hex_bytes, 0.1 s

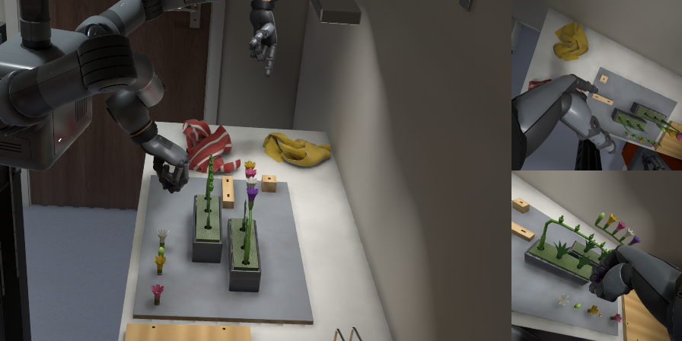R -117 890 1519, 1 100 1, 99 -1 -11, 0, tips 17 38 123, 24 55 125, 6 53 124, -14 43 56. L 76 705 1915, -26 52 -81, -34 -84 -43, 70, tips 17 12 122, 29 -105 124, 6 -44 75, -13 -41 66. Base. Camera 1092, 5 48 88, 100 -9 0

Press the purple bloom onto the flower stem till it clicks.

8F682E779800800800FFF80080080080080080080080080080080080080080080080080080043C800800800800800800800800800800800800800800800
